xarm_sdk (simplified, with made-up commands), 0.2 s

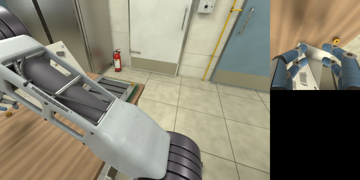R 1016 220 108, 30 -24 -93, 62 79 0, 33, tips 18 -25 147, 18 25 147, -18 24 147, -18 -24 146. Base. Camera 277 126 535, 53 -58 -62, -74 -67 0
arm.set_servo_cartesian([1015.6, 220.0, 108.2, -179.7, 22.3, 141.9])
arm.set_gripper_position(225)
arm.move_thumb(17.9, -24.9, 146.8)
arm.move_index(18.4, 24.6, 146.9)
arm.move_middle(-18.4, 24.5, 146.5)
arm.move_ring(-18.4, -24.5, 146.3)
base.move(0.0, 0.0, 0.0)

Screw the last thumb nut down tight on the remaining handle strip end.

arm.set_servo_cartesian([1058.4, 252.4, 90.4, -180.4, 24.5, 160.6])
arm.move_thumb(18.1, -24.7, 146.1)
arm.move_index(18.4, 23.9, 146.4)
arm.move_middle(-18.4, 24.0, 146.6)
arm.move_ring(-18.4, -23.9, 146.4)
